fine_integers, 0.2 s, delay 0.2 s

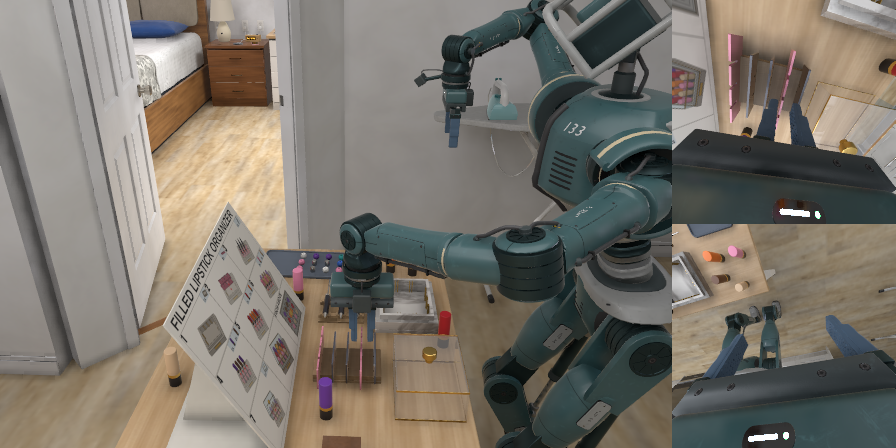R 307 -281 305, 0 0 -100, 0 -100 0, 110. L 500 257 87, -1 0 -100, -100 -4 1, 19. Base. Camera 462 1108 736, 9 -89 -44, -100 -9 -1
30717,-28131,30462,-31415,5,-4,11000,50049,25654,8694,22574,-21738,-78,1850,0,0,0

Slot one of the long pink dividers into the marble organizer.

30721,-28131,30461,-31414,5,-4,11000,50284,25439,5143,22669,-21818,-48,1350,-7,-15,0
